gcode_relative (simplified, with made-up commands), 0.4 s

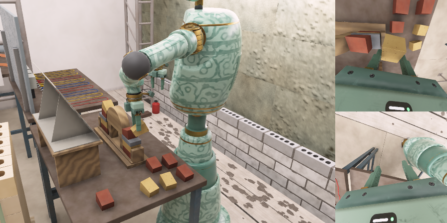R 296 -332 181, -1 0 -100, -96 27 1, 59. L 240 302 217, -9 10 -99, -55 82 13, 50. Base. Camera -108 1388 800, 17 -90 -41, -98 -20 2

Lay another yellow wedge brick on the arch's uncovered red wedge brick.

T2 G91 G1 X24.0 Y-30.9 Z16.3 A-3.9 B-0.1 C-29.0 S42.7
